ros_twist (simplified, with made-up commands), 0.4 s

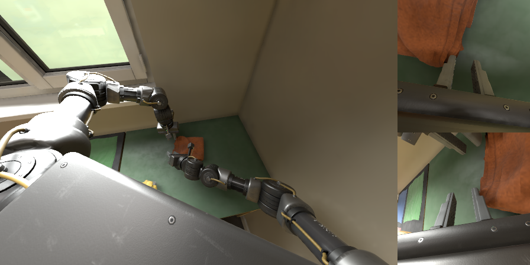R 382 292 64, 35 79 -50, 56 -60 -57, 28. L 478 346 58, 2 -3 -100, -41 91 -3, 28. Base. Head 22 53. Camera 119 27 712, 56 23 -80, 37 -93 0

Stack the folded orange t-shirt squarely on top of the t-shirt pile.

right_twist: {linear: {x: 0.004, y: -0.009, z: 0.039}, angular: {x: -0.02, y: 0.04, z: -0.08}}
right_gripper: {position: 0.050}
left_twist: {linear: {x: 0.005, y: -0.013, z: 0.041}, angular: {x: 0.05, y: -0.10, z: -0.11}}
left_gripper: {position: 0.050}
cmd_vel: {linear: {x: 0.000, y: 0.000}, angular: {z: 0.000}}
head: {pan: 0.00, tilt: 0.00}
